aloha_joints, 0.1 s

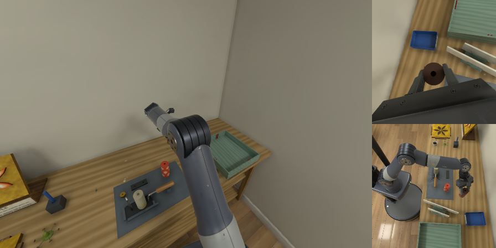R joints -17 43 55 -28 70 -111, 670 83 1055, 35 -35 -87, -71 -70 0, 45. Torso joints 483. Base. Camera 28 133 1529, 81 -20 -55, -23 -97 0
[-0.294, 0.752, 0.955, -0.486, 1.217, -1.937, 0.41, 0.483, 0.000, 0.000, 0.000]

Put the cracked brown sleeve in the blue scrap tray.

[-0.207, 0.831, 0.821, -0.443, 1.186, -2.118, 0.31, 0.483, 0.000, 0.000, 0.000]
